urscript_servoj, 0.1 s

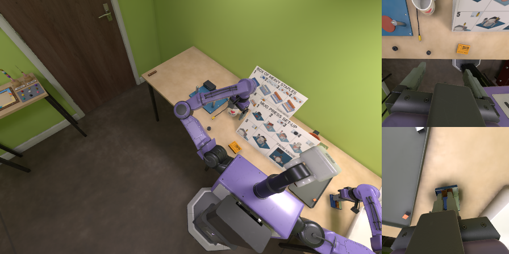R joints 106 77 61 97 -61 -91 20, 480 -444 28, 0 0 -100, 44 -90 0, 12. L joints 153 75 60 117 -4 -145 86, 369 330 310, 0 0 -100, -26 -97 0, 94. Torso joints 666. Base. Camera -278 152 1145, 40 31 -86, 67 -74 5
servoj([1.8506, 1.3371, 1.0686, 1.6878, -1.0576, -1.5927, 0.3488]) # right
rq_move(223) # right
servoj([2.6788, 1.3157, 1.0474, 2.0450, -0.0713, -2.5305, 1.4966]) # left
rq_move(0) # left
set_torso([0.666])
set_base([0.000, 0.000, 0.0000])

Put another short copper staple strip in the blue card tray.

servoj([1.8532, 1.3373, 1.0682, 1.6880, -1.0558, -1.5953, 0.3583]) # right
rq_move(190) # right
set_base([0.000, 0.000, 0.0002])
